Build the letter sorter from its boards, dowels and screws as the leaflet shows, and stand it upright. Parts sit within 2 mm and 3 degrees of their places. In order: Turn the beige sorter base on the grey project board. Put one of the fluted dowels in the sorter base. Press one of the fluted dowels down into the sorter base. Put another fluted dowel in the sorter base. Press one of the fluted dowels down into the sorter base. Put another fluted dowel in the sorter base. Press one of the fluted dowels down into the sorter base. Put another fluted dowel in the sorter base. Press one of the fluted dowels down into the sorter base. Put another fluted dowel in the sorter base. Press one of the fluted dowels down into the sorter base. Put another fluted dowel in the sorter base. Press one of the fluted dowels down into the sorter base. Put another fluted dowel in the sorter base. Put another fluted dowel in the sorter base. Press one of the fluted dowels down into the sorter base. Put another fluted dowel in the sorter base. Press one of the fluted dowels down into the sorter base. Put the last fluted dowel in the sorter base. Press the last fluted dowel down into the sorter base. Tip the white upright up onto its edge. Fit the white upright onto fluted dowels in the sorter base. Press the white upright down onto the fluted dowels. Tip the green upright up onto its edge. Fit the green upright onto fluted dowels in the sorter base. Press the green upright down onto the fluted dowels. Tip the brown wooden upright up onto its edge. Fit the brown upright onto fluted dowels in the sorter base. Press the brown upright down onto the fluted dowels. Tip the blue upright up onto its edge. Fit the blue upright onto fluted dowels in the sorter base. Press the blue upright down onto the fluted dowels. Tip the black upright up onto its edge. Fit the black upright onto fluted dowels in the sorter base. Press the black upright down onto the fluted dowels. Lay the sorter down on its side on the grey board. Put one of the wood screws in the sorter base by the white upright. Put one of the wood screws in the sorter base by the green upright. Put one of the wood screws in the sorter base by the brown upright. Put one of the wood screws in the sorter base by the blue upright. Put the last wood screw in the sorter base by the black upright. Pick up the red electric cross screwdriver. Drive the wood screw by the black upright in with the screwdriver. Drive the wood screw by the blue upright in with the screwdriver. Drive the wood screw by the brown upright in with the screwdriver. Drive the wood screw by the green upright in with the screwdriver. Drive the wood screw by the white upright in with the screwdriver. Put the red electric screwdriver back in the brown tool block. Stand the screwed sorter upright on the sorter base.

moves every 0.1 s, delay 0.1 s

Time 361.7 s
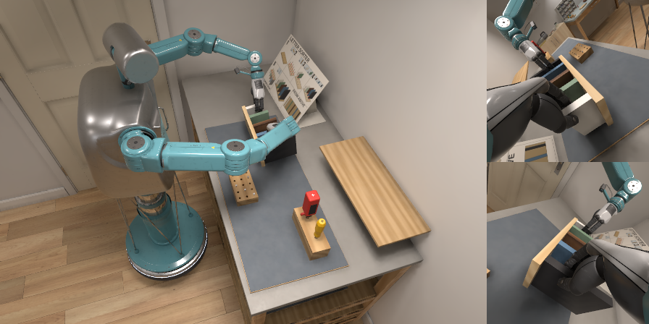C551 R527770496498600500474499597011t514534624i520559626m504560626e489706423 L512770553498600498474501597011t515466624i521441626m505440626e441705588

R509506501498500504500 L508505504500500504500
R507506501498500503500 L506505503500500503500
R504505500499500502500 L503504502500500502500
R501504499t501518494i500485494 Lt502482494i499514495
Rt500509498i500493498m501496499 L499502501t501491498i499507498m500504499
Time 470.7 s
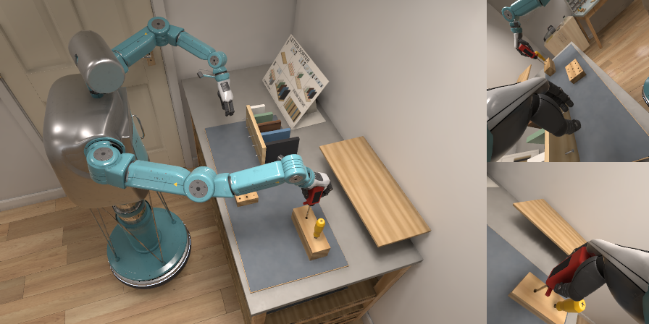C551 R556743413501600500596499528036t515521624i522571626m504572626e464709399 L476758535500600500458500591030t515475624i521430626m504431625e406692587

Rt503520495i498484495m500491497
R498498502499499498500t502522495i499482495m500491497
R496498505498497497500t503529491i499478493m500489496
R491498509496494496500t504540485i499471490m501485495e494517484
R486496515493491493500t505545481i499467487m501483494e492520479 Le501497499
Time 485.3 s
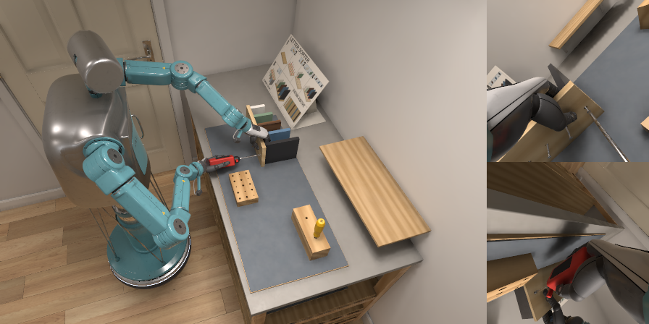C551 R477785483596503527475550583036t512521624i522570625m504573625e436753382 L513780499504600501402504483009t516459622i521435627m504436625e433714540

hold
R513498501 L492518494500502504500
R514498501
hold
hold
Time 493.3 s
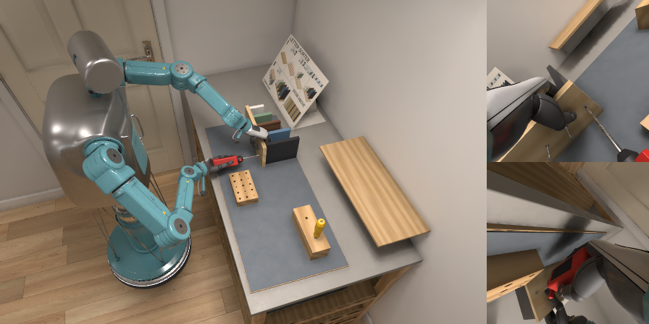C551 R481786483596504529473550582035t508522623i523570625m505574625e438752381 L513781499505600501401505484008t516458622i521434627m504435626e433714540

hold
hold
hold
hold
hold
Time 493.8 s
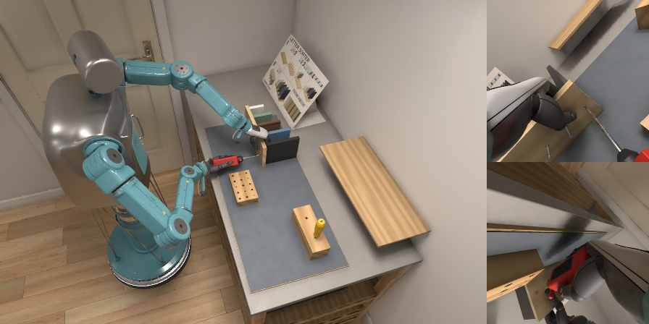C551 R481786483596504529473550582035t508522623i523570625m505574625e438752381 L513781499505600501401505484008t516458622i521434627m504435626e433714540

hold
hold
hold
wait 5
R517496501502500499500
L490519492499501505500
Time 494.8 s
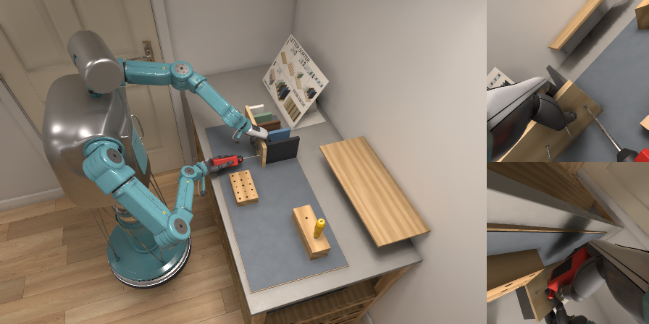C551 R481786483596504529473550582035t508522623i523570625m505574625e438752381 L514781499505600501401505484008t517458622i521434627m504435626e433714540

R518497501502499499500 L489519492i498541479m501520491
R518497501 L489519491
R518497501501499500500 L489519491499500505500
R519497501501499500500 L488519491t505464476i498543479m500522491
R519497501501499500500 L488519491t505464475i498544478m500523490
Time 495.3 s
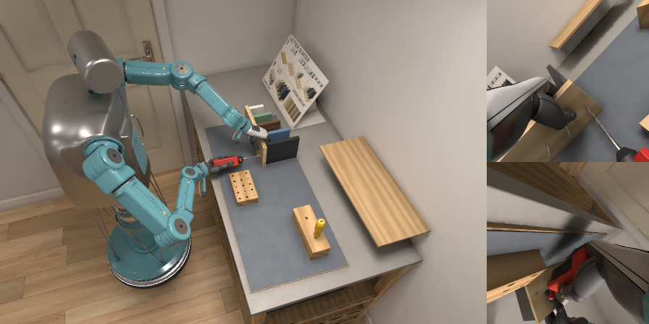C551 R481786482595504531471551581035t507521623i523569625m505574625e438751381 L513781499504600501402505482008t517456621i521432627m505433626e433714539

R520497501501499500500 L488519491498501505500
R519497502502499500500
Rt511534489i497478492 L488518491499501505500
L489518492t505465475i499547477
hold
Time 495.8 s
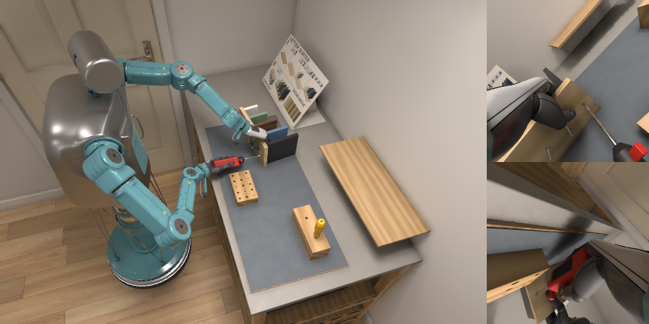C551 R482787482595504531471552581035t506521623i522569625m505573625e438750380 L513781498505600501402505482008t518454620i520429628m502433626e433715540

Rt512537488i499477492m500484495
Rt512539487i499476491m500483495
hold
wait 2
Rt512537488i498477492m499484495
hold
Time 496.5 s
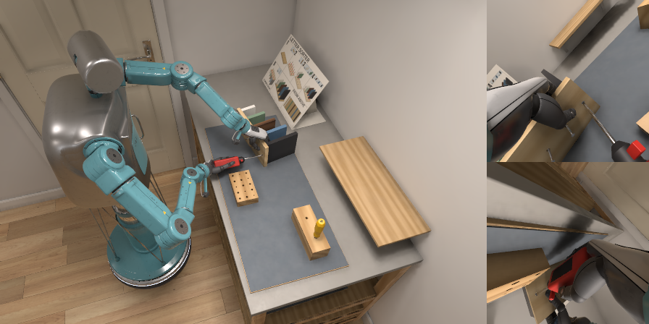C551 R482786482595504531471551581035t506521623i523568625m505573626e438750380 L512781498505600501402505481007t519453620i520429628m502433626e433715540

hold
hold
hold
hold
Rt509536488i497478492
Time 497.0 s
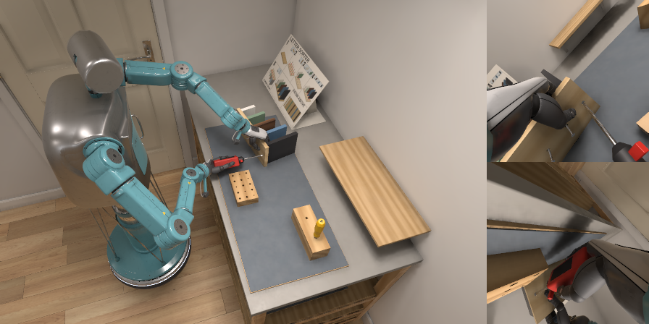C551 R482786482595504532471550582035t509520623i523569625m505572626e438751380 L512781498504600501402505481007t519453620i520428628m502433626e433715540

hold
hold
Rt509538488i499476492
Rt509539487i499476491m500485495
hold
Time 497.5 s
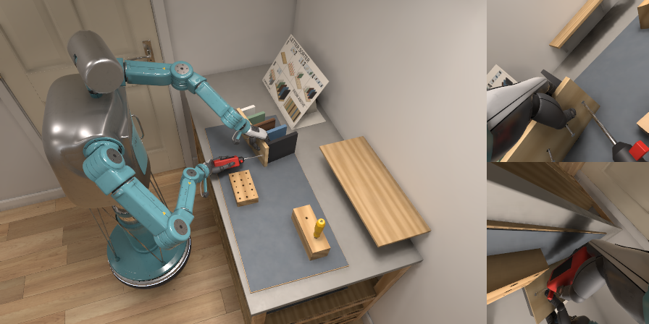C551 R482786482595504532471549582036t509520623i522569625m504572626e438751380 L513781498504600501402505481007t519453620i520428628m502433626e433715540

hold
hold
hold
hold
hold
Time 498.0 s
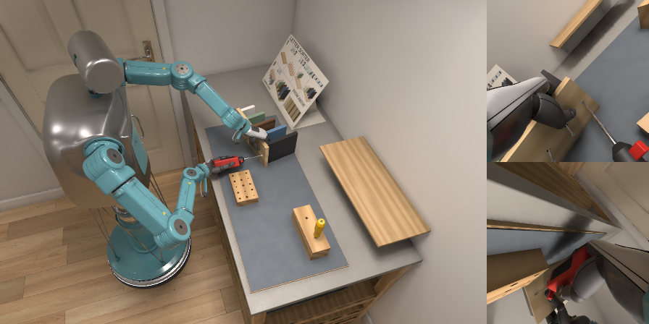C551 R482786482595504532471549582035t510520623i522569625m504572626e438751380 L513781498504600501402504481007t519453620i520428628m502433626e433715540

hold
hold
hold
hold
hold
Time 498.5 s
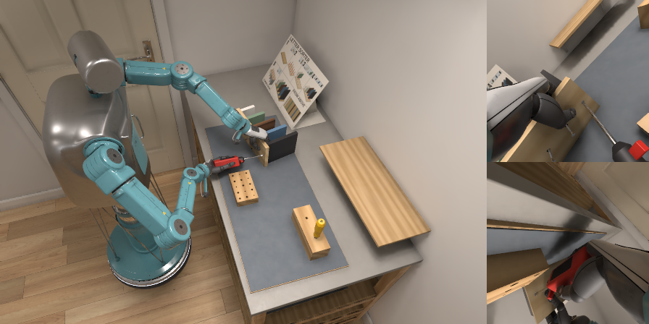C551 R482786482595504532471550582035t510520623i522569625m504572626e438751380 L513781498504600501402504481007t519453620i520428628m502433626e433715540

hold
hold
hold
hold
hold
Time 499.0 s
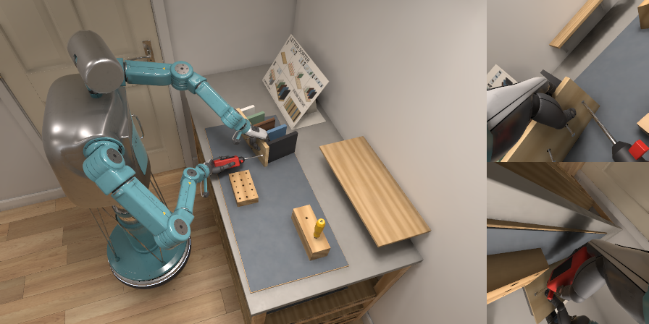C551 R482786482595504532471550582035t510520623i522569625m504572626e438751380 L513781498504600501402504481007t519453620i520428628m502433626e433715540

hold
hold
hold
hold
hold
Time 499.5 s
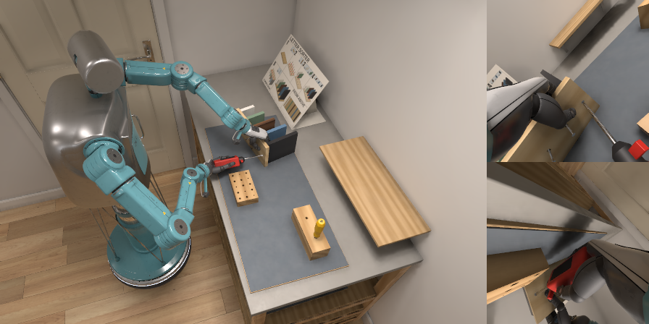C551 R482786482595504532471550582035t510520623i522569625m504572626e438751380 L513781498504600501402504481007t519452620i520428628m502433626e433715540

hold
hold
hold
hold
hold
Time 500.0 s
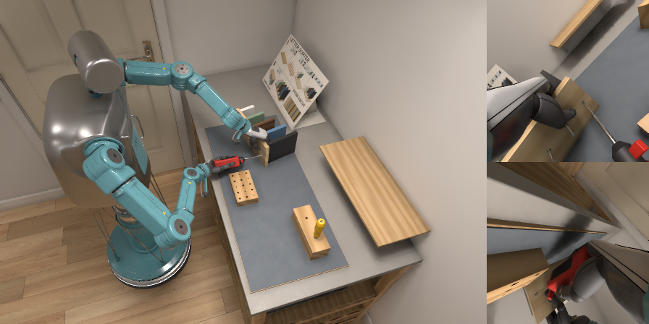C551 R482786482595504532471550582035t510520623i522569625m504572626e438751380 L513781498504600501402504481007t519452620i520428628m502433626e433715540

hold
hold
hold
hold
hold
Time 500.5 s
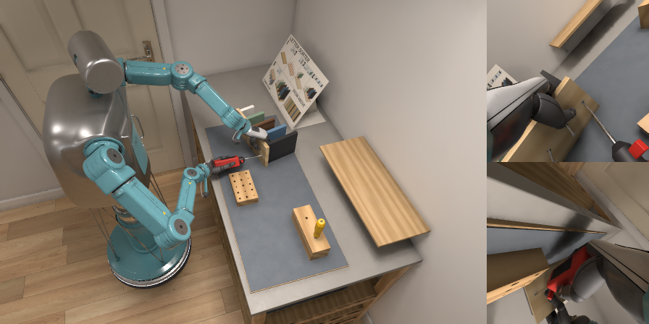C551 R482786482595504532471550582035t510520623i522569625m504572626e438751380 L513781498504600501402504481007t520452620i520428628m502433626e433715540

hold
L490516492
R512497501 L492513494500501503500
R509498501 L494509496500501502500
R505499500 L496504498500501501500
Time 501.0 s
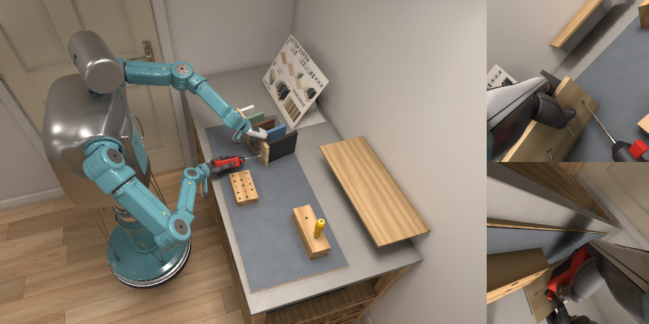C551 R482786482595504532471550582036t510520623i522569625m504572626e438751380 L513781498505600501402505481007t520453620i520428628m502433626e433715540

R500499499 L498501500500500501500
R495499497 L499500500500500501500
R489500495499499500500e499498495
R483500493t506537487e497498492
R483499493500498500500 Li499546478m502521491
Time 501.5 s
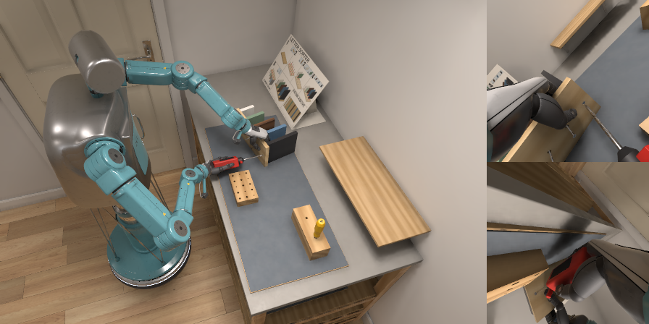C551 R480786481595503532471550581036t512520624i521570625m504572626e437751379 L513781498505600500402505481007t520455621i520430628m502435626e433714540

R484500496500495500500t505536488i499476492
R486499501500491500500 Lt502465476i499545479m503520491
R490499506500489500500 Lt502466477i499544480m503519491
R494499509501488500500t504535489m501486495 Lt501467478i499542480
R498499508500490500500 Lt501468479i498541482m500518492
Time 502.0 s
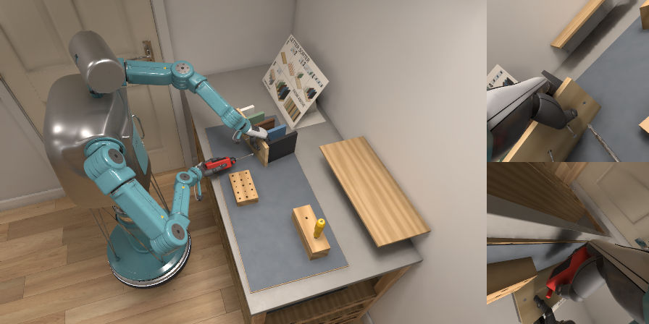C551 R472786481591503542462550577036t512520624i522570625m504572626e436749374 L513781499505600501402505481007t521455621i521431628m504435626e433714540

R500499505500494500500 Lt501469480i498540482
Rt503534489i498477492 Li498539483m501517493
Lt500470481m502516493
Lt500470482i498537484m502515493
Lt500471482
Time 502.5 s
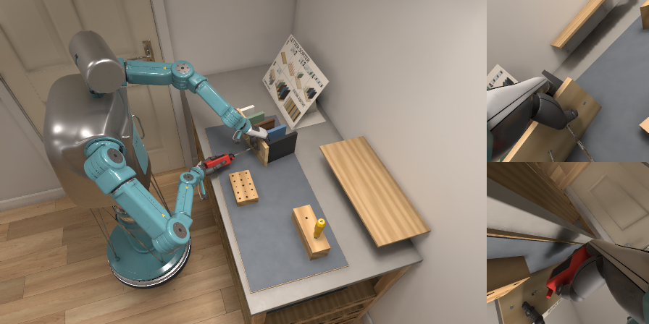C551 R472786484586503551454550574036t512520624i521570625m504572626e438747374 L513781499505600501402505481008t521456621i521432628m504436626e433714540

Lt500470482
R499500501 L497504499t500469481
R499501501500501500500 L495508499500500502500t501468480i498537484
R499501502 L493512499500500503500
R499501502500502500500 L491515499501500504500
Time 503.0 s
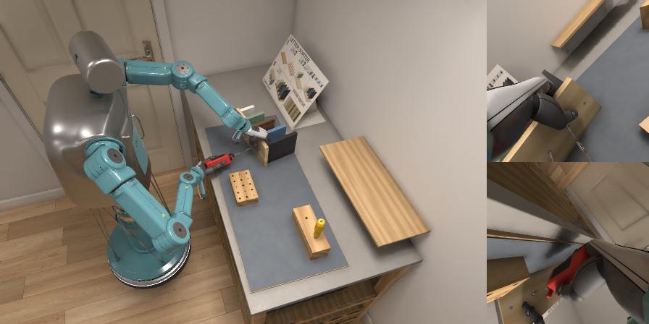C551 R472786484586503551455550574036t512520624i521570625m504572626e437748375 L513781499505600501402505481008t521456621i521432628m504436626e433714540

R499501502 L491517499i497541481m500518492
R501501501t503535489i500476492 Lt500467479i497542480m500519491
R503500501 L491517500500501504500t501466478i497543479m501520491
R504499502
R504499502 L492516500t501465477i498544478
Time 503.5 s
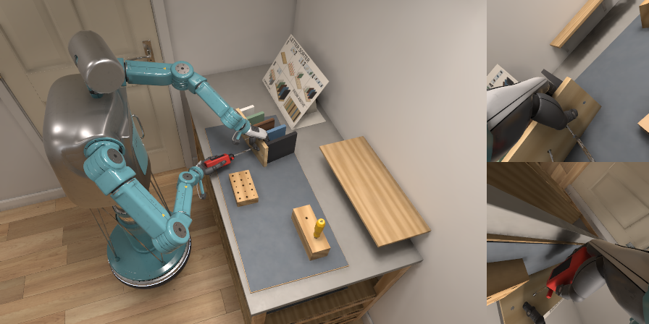C551 R472786485587503549456550575036t511520624i522570625m504572626e437749376 L512781499505600501402505481007t521456621i521432628m504436626e433715540

R503499502 Lm500520491
R504499502 L491516499500498504500
R506499503 L491517498500495504500
R507498503t503534489i498477492 L491517497499493504500
R508498504 L490517497499491505500
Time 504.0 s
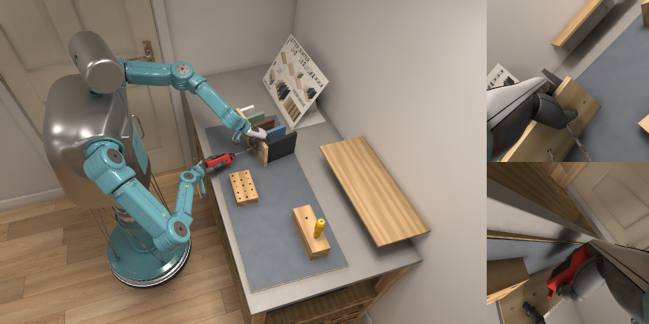C551 R472786485587503549456550575036t511521624i523570625m505572626e438749377 L512781499505600502403505478007t521455621i521431628m503435626e433715540

R507498504 L490517496499491505500e499514490
R508498503 L489518496500491505500e498516490
L489518496499493505500e498514491
Rt505535489i498477492m500485495 L489518497499496505500e498512494
R508498503 L490518497t503465476i497546477m502524489e497512496
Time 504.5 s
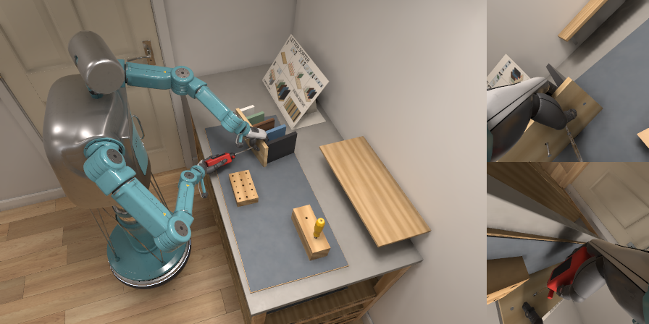C551 R473786486587503549456550575035t509521623i522570625m505573626e438749377 L512781498504600502407505465008t519455620i522431628m503432627e433718536

R508498503 Le497513497
L490518497499499505500
R508498503 L490518497499498505500
Le497512497
R508498503
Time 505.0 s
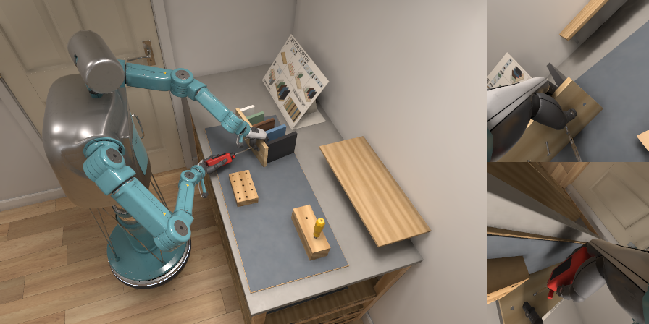C551 R473786486587503549456550575035t509521623i522570625m505573626e438748377 L512781498504600502407505463008t519454620i522431628m503432627e432720535

Rt506535488i498476492 L489518497499499505500
R508498503
R509498503 L490518497499499505500
hold
L490518497499498505500
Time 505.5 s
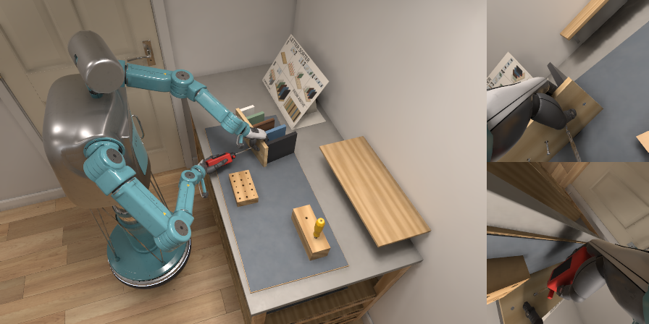C551 R473786486587503549456550574036t509521623i522570625m505573626e439748378 L512782498505600502408505462008t519454620i522430628m503431627e432721535

R509498504
hold
Rt509536488i499477492 L489519497
L489519497498499505500
R509497503 L489519497498498506500
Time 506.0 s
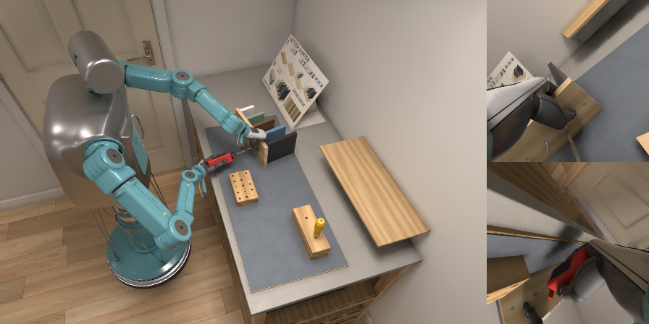C551 R474786486587503549456550575036t509521623i522570625m505572626e439748378 L512782498505600503408505461008t519454620i522430628m503431627e432721534

R509498503
R509498503
L490519496499499505500
R510498503 L490519496499498505500
hold
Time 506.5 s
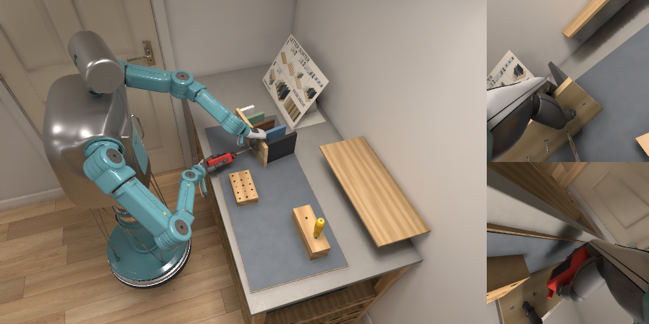C551 R474786486587503549456550574036t510520623i523570625m505572626e439748378 L512782498504600502409505459008t518454620i522430628m503431627e432721534

hold
hold
R510499503
L489519496498498505500
R510498503
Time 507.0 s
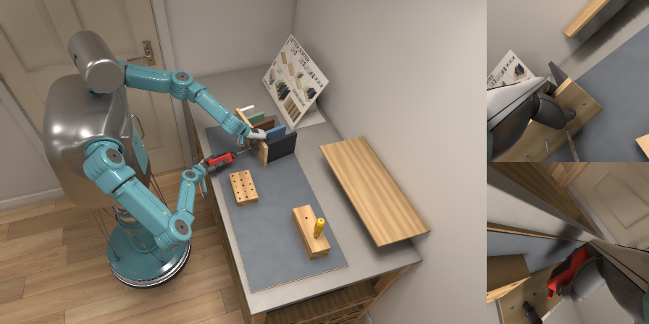C551 R474786487587503549456550574036t510520623i523570625m505572626e439748378 L512782498505600503409505458008t518453620i522430628m503430627e432721533

R510498504
L489519496499499506500
hold
R511498503
L489519496498498505500
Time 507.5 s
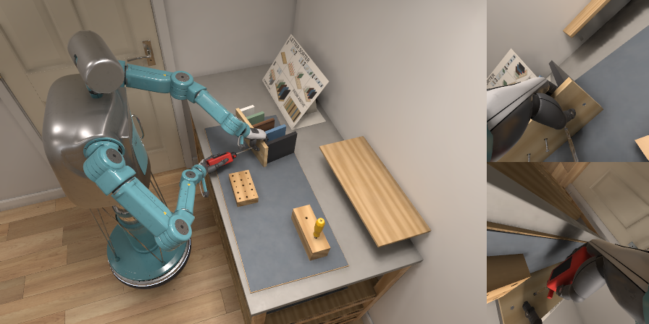C551 R474786487587503549456550574036t510520623i523569625m505572626e439748378 L512782498504600503410505457008t518453620i522430628m503430627e432721533

hold
hold
R511498504
L489519496499499506500
L489519496498498506500
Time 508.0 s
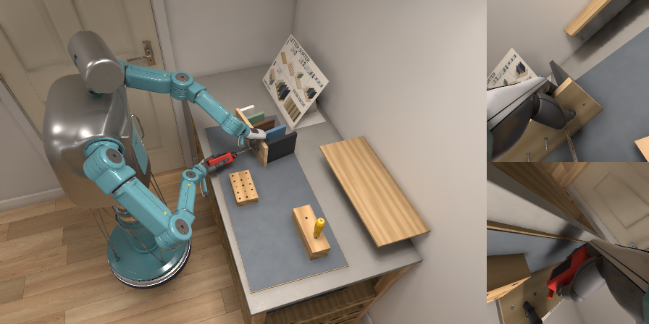C551 R474786487587503549456550574036t510520623i523569625m505572626e439748378 L512782497505600502410505456008t518453620i522430628m503429627e432721532

hold
hold
hold
hold
hold
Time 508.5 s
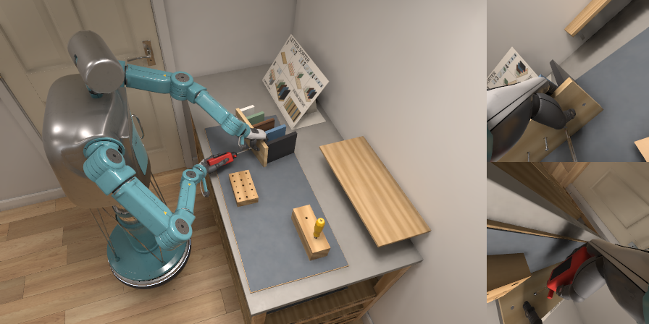C551 R475786487587503549456551574036t510521623i523569625m505573626e439748379 L512782497504600502411505455009t518453620i522430628m503429627e432721532

hold
hold
hold
hold
L489519496
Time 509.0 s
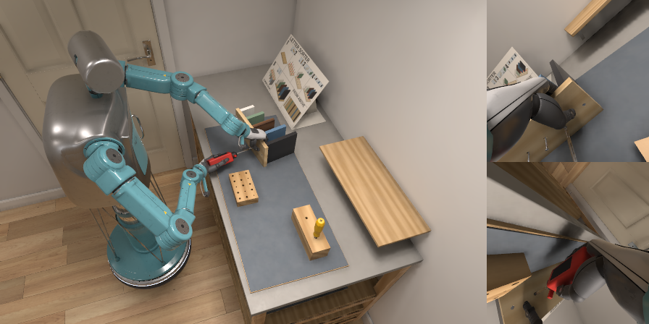C551 R475786487587503549456551574036t510521623i523569625m505573626e440748379 L512782497504600502411505455009t518453620i522430628m503429627e432721532

R510498503
hold
L489519495499498506500
R510498503
R511497503
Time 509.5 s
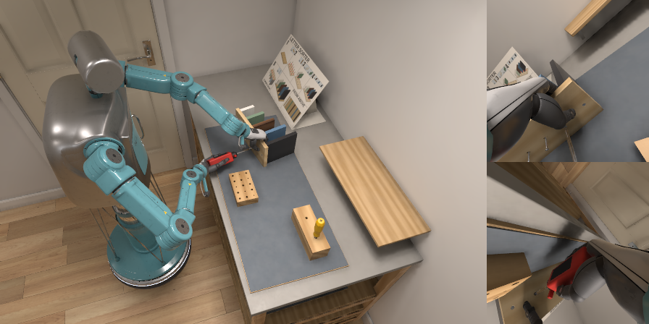C551 R475786487587503549456551574035t510521623i523569625m505573626e440748379 L512782497504600503411505454009t518453620i522430628m503429627e432721531

L489519496498499505500
hold
hold
R511498503 L489519495
L489519495498499506500
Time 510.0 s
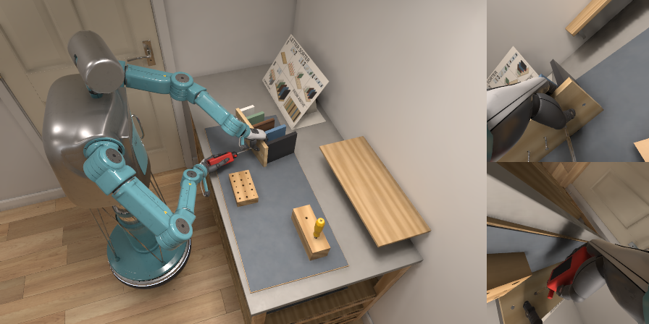C551 R475786487587503549456551574035t510521623i523569625m505573626e440748379 L512782497504600503412505453009t518453620i522430628m503429627e432721531

R511497504501500501500
R512497504 L489520495498498505500
hold
hold
R512497504
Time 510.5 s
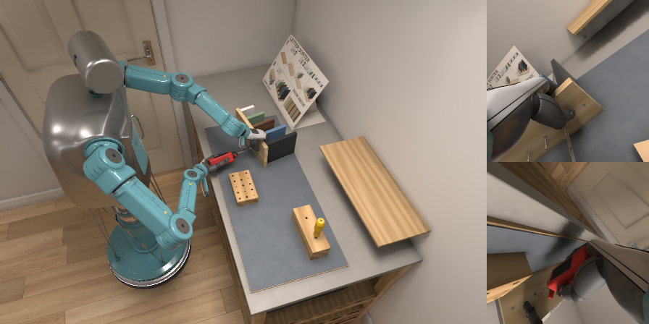C551 R475786487587504550455550574035t509521623i523569625m505573626e440748379 L512782497505600503412506452009t517453620i522430628m503429627e432721530

L489520495498499506500
R512497504
R513497504
hold
hold
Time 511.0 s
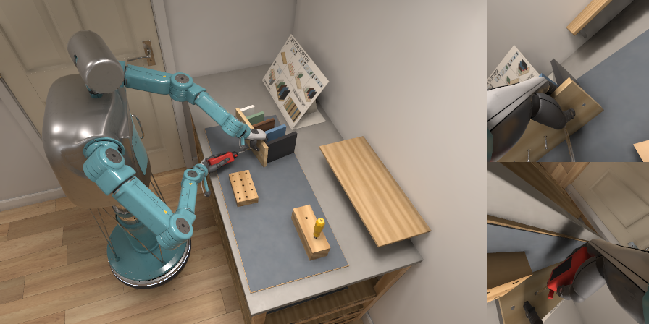C551 R476786487587504550455550574035t509521623i523569625m505573626e440747379 L512782497504600503413505452009t517452620i522429628m503428627e432721530

R513497504 L489520495498498506500
hold
R513497504
R513497504 L489520495
hold
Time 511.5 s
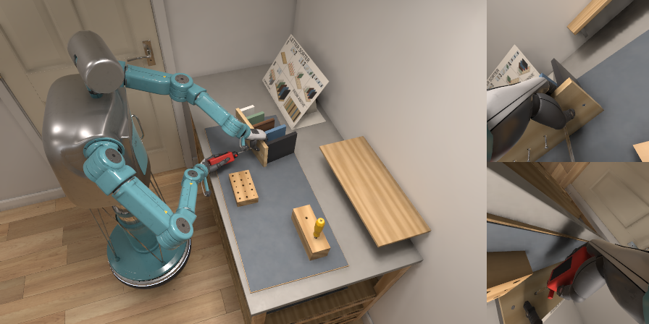C551 R476786487587504550455550574035t509521623i523569625m505573626e441747379 L512782497504600503413505451009t517452620i522429628m503428627e432721529

R514497504 L489520494
L489520494497499505500
hold
R514497504 L489520494498498506500
R514497504501500501500
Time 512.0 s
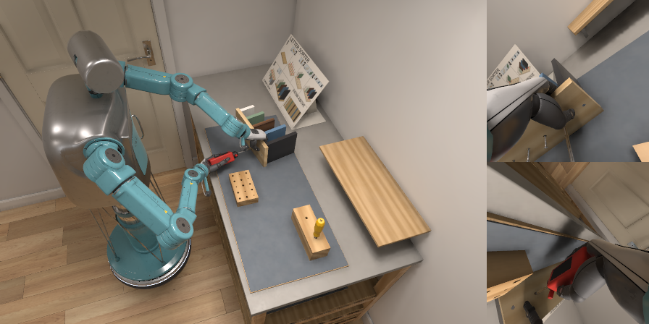C551 R476786487587504550455550574035t509521623i523569625m505573626e441747379 L512782497505600503413506450009t517452620i522429628m503428627e432721530

hold
R514497504
R514497504 L489520494497499506500
R515497504
hold
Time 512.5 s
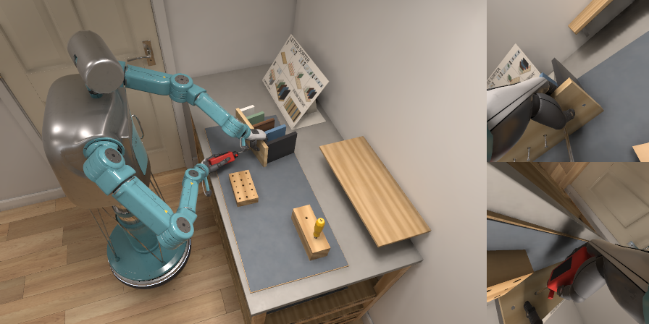C551 R476786487586505550454550574035t509521623i523569625m505573626e441747379 L512782497504600503414505449009t517452620i522429628m503428627e432721529

hold
hold
hold
hold
hold
